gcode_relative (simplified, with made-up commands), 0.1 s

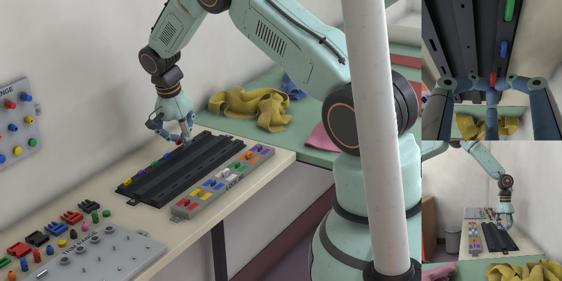R 485 -359 47, -5 -21 -98, 72 -69 11, 4, tips 0 -11 133, 10 7 133, -6 4 132. Base. Camera -176 1067 855, 34 -82 -46, -94 -34 -7

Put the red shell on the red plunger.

G91 G1 X-9.1 Y18.5 Z-0.8 A0.0 B0.0 C0.0 S1.4
